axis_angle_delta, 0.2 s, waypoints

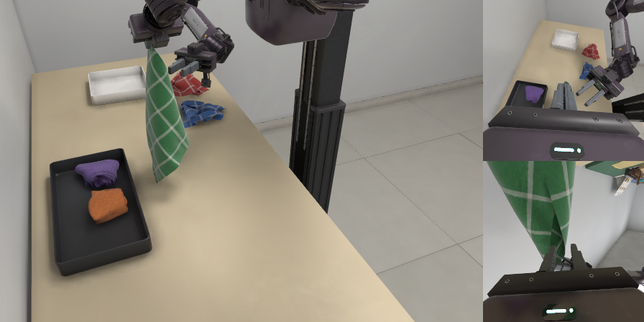R 396 84 335, 70 71 8, -71 70 0, 28. L 463 105 428, 7 -74 -67, -100 -10 0, 2. Base. Camera 620 1109 803, -30 -75 -60, -93 37 0

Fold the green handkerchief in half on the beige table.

right position: 3.5 3.8 0.4; rotation: -0.99 0.10 -0.05 8.7
left position: 0.0 0.1 0.0; gripper: 0.3
base: 0.0 0.0 0.0
